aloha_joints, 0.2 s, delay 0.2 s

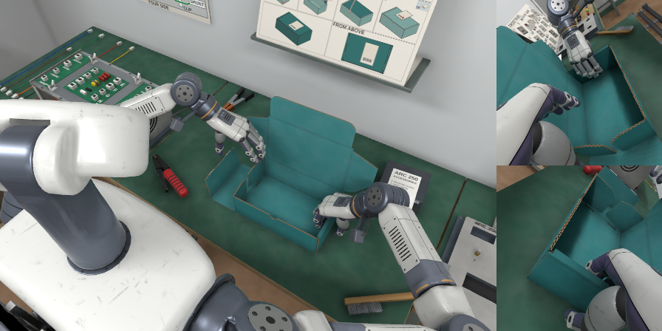R joints 53 49 -68 95 95 -62 -56, 496 -164 28, 0 -1 -100, 1 100 -1, 24, tips 14 28 124, 21 66 125, 4 67 125, -13 67 122, -27 69 109. L joints 48 47 -46 108 90 -69 -32, 497 118 156, 3 -14 -99, -20 97 -14, 96, tips 15 12 123, 21 -101 126, 4 -106 125, -13 -105 122, -28 -103 103. Torso joints 696. Base. Camera -25 -306 913, 51 39 -77, 55 -83 -5
[0.846, 0.812, -0.806, 1.885, 1.569, -1.200, -0.559, 1.00, 0.015, 0.012, 0.123, 0.021, -0.101, 0.126, 0.004, -0.106, 0.125, -0.013, -0.105, 0.122, -0.028, -0.103, 0.103, 0.919, 0.851, -1.178, 1.658, 1.667, -1.082, -0.969, 0.25, 0.014, 0.028, 0.124, 0.021, 0.066, 0.125, 0.004, 0.067, 0.125, -0.013, 0.067, 0.122, -0.027, 0.069, 0.109, 0.696, 0.000, 0.000, 0.000]

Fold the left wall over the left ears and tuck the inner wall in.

[0.823, 0.842, -0.790, 1.857, 1.627, -1.216, -0.664, 0.69, 0.015, -0.011, 0.124, 0.021, -0.089, 0.126, 0.004, -0.086, 0.125, -0.012, -0.086, 0.122, -0.028, -0.087, 0.109, 1.027, 0.860, -1.161, 1.736, 1.734, -1.156, -0.886, 0.52, 0.015, 0.015, 0.124, 0.021, 0.079, 0.125, 0.004, 0.080, 0.125, -0.013, 0.080, 0.122, -0.028, 0.082, 0.109, 0.696, 0.000, 0.000, 0.000]
